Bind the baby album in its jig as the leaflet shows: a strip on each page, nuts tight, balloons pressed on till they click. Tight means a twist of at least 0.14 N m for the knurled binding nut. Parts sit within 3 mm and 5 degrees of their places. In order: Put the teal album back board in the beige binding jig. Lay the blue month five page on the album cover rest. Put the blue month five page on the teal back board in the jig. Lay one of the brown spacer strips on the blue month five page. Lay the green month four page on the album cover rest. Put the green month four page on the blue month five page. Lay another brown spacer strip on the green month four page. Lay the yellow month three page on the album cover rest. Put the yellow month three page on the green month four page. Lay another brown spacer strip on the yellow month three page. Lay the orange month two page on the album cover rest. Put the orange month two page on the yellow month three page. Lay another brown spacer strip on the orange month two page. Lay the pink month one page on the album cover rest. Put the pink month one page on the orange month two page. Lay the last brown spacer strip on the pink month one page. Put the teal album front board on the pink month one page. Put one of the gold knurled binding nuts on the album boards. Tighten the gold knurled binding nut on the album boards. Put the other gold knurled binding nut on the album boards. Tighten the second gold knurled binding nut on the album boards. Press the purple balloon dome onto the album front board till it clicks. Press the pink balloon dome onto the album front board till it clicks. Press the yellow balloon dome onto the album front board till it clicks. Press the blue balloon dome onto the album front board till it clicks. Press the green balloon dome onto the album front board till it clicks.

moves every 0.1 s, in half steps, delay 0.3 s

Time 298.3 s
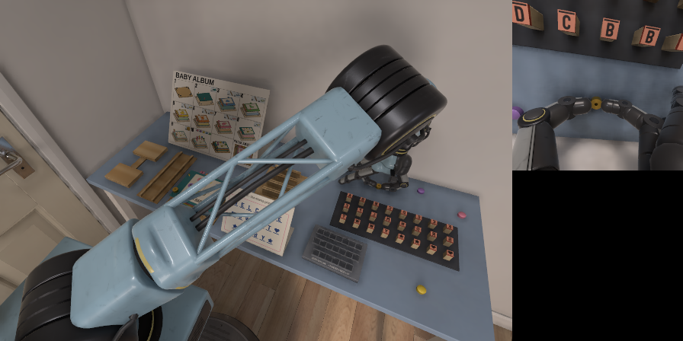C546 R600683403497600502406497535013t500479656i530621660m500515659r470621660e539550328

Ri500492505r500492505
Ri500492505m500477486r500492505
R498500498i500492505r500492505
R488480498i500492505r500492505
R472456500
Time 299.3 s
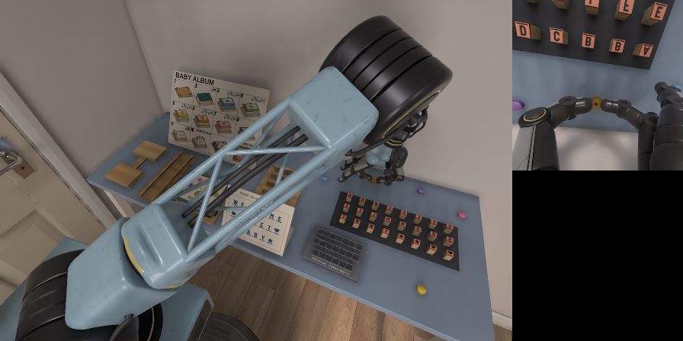C546 R590670403497600501406497534012t500479657i530601673m500515660r470601673e533536326

R388454507498490502500
R384462506498488502500
R382464508500486502500
R384468508500484502500
R382470508500484502500
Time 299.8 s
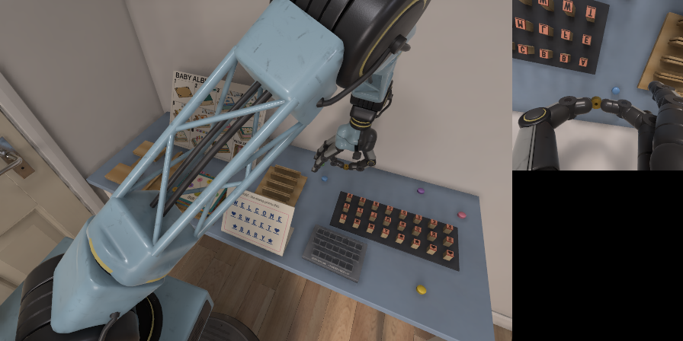C546 R561657405497600501403497526012t500479657i530595675m500515660r470595676e518516324

R382474510500482502500
R382476508498482502500
R382480510498480502500
R379484512500478502500
R382490510500478502500
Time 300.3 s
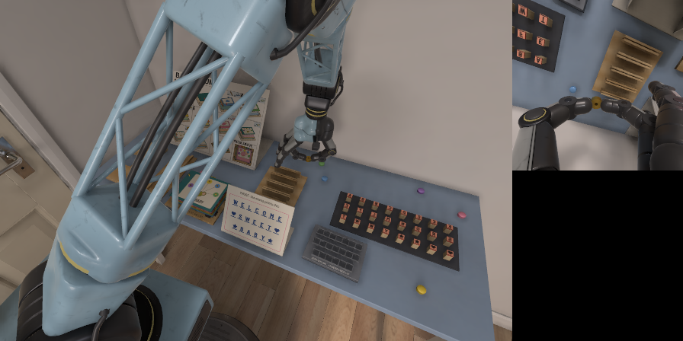C546 R529649407497600501401497510012t500479657i530595675m500515660r470595676e503503324

R382496510500476502500
R381502512500476502500
R379506512500474502500
R381512512500474502500
R383520514500474502500
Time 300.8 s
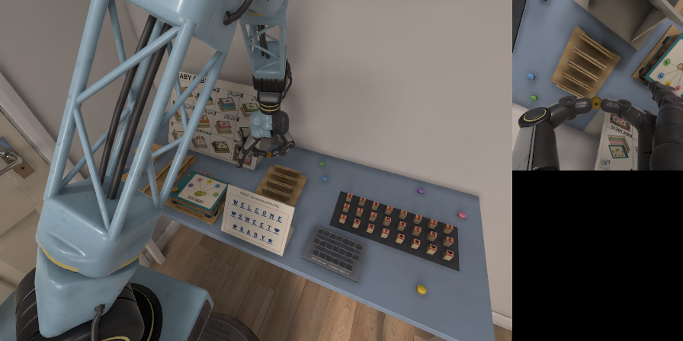C546 R497647409497600500401497489012t500479657i530595675m500515660r470595676e491497327

R383528514500474500500
R385532512500476500500
R389536511500478502500
R398538510500480502500
R406538509500482500500
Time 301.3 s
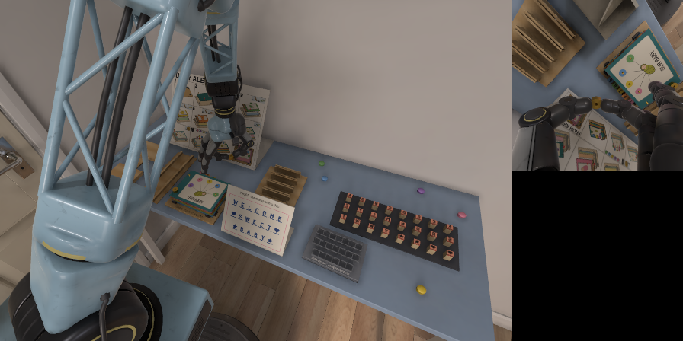C546 R465653413497600499406497466012t500479657i530595676m500515660r470595676e482498337

R410536508502484500500
R418536507502486502500
R428532506500488502500
R443526504500490500500
R459518504
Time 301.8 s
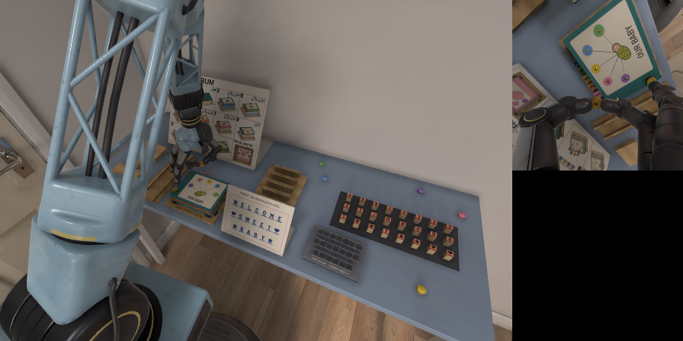C546 R440663415497600498413497451012t500479657i530595676m500515660r470595676e473503351

R475510503502496500500
R488506502
R494504499500500502500
hold
hold
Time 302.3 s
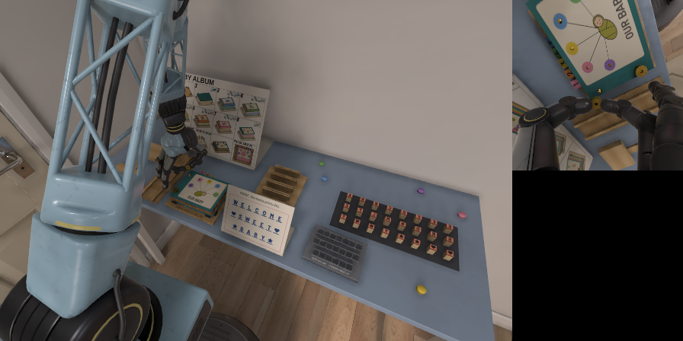C546 R430668416497600499416497446012t500479657i530595676m500515660r470595676e467506357

hold
hold
R503500494
R506502489
R506504487
R504506488
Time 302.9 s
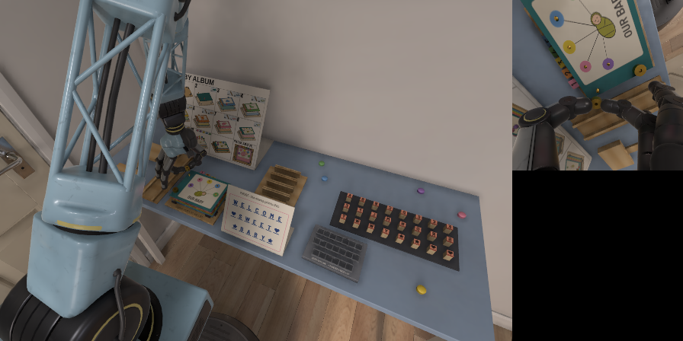C546 R429668416496600498416496446012t500479657i530595676m500515660r470595676e468507357

R503508492
R501508496
R500508498
R500508500
R500506500
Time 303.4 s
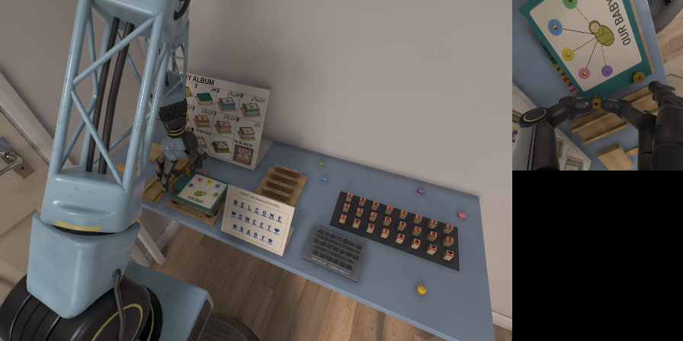C546 R431670413497600498416496446012t500479657i530595676m500515660r470595676e468507357

R500504500500502500500
R500502500500516498500
R500502500500534498500t500510495m500483490
R500504500500564500500t500503498m500494497
R500504500500592500500t500499500m500500501
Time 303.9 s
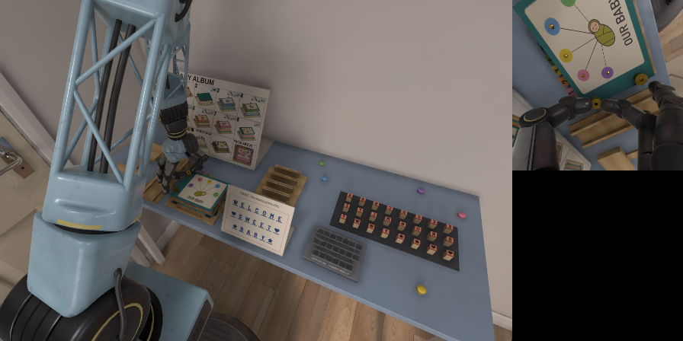C546 R431671413497600498415496448011t500480657i530595676m500514659r470595676e467507358

R500504500500608500500
R500504500500612500500
R502504498500612500500t500501500
R502504498500612498500i500502499r500502499
R500502498500612498500t500501501
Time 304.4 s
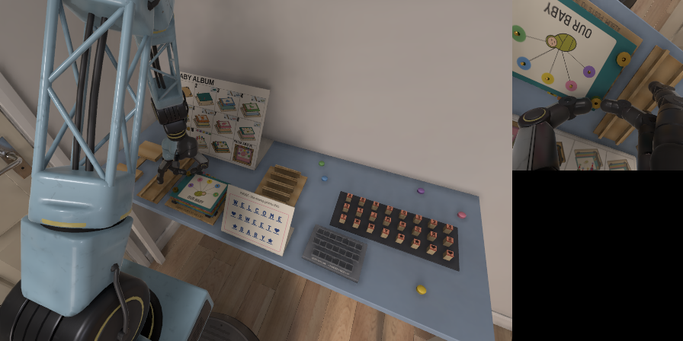C546 R430672414496600501402496520012t500479657i530595676m500514660r470595676e454503358

R500504498500612500500m500499500
R502504498500612500500
R500504498500614498500
R500504498500614498500
R500504498500612500500
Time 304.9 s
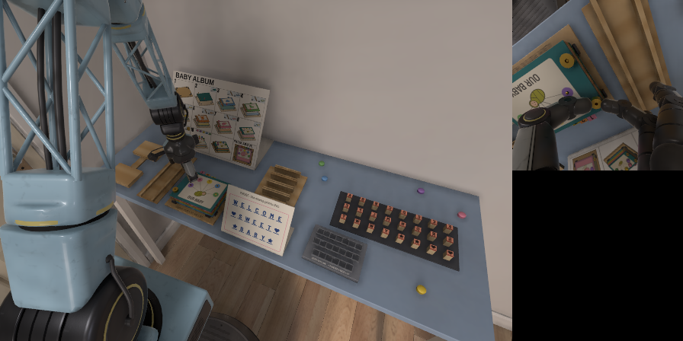C546 R431672414498600504468496595013t500479657i530597675m500515660r470597675e437501357

R501504496500612500500t500501500i500527483m500498499r500527482
R501504496500612498500t500502500i500521488m500497499r500519489
R499504496500612498500t500501500i500502499m500499500r500502499
R498504498500602498500t500499500i500481510m500500501r500484510
R500504498498528500500
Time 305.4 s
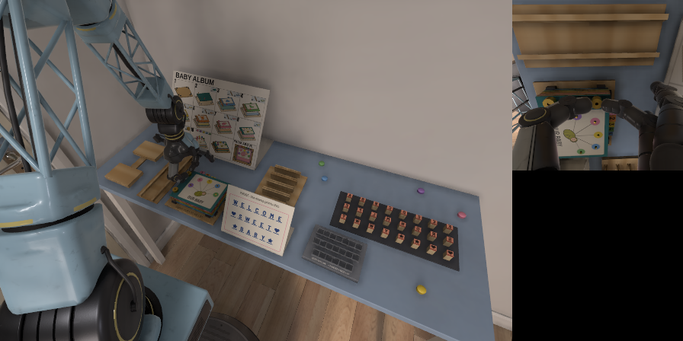C546 R431672414502600503566497575013t500479657i530611668m500516660r470610668e420501357

R498504498498442500500t500498500i500490505m500501500r500490505
R500502498500396500500t500498500m500501500
R498500500500384500500t500496500i500501500m500504500r500499500
R498500500500384500500t500496500
R500500500500384502500t500498500m500502499
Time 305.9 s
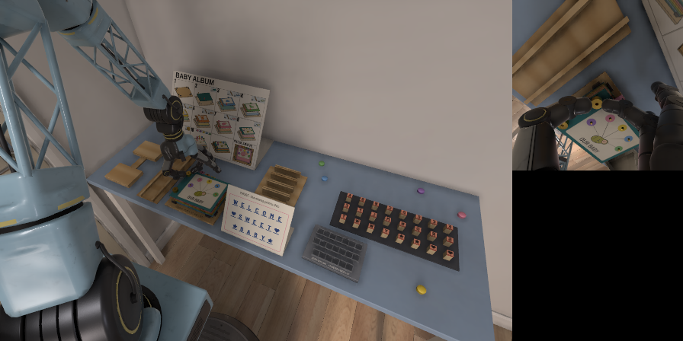C546 R431672413503600502581496559016t500478657i530597674m500517660r470598675e419502357

R500498500500384502500t500501500i500509495m500502500r500509495
R502498500500384502500t500501500i500513493m500501500r500513493
R502500500498386502500i500518489r500518489
R502500498498390502500i500516490r500516489
R502498498500392502500t500500501i500511492r500512491
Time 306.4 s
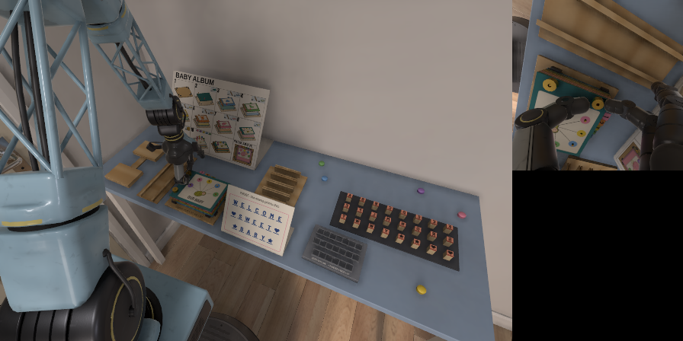C546 R431672413500600504484496599022t500476657i530603672m500521660r470602672e437501357

R500500500500390502500i500507494r500508494
R500500500500390500500i500504496r500505496
R502500500500390500500
R502500500500392502500
R502500500498394502500i500501499
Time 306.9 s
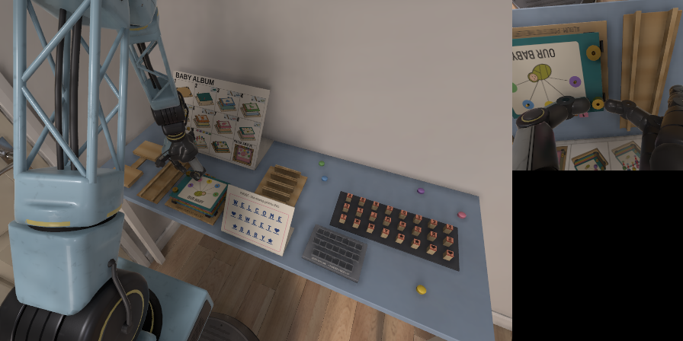C546 R431672413497600501406497535022t500476658i530622659m500521660r470623658e455503358

R500500500498412500500
R498500500500454500500
R500500500500488500500
hold
R500500500
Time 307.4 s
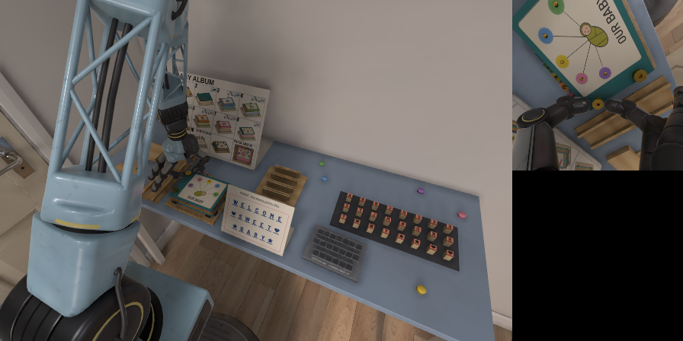C546 R431672413498600498415497447022t500476658i530624657m500521660r470625657e468508358

Rt500503500m500497500
R498500500500506500500t500505500m500495500
R498500500500524500500t500505500
R500500500500560500500t500500499m500499499
R500500500500592500500t500502498i500498502m500495497r500498502
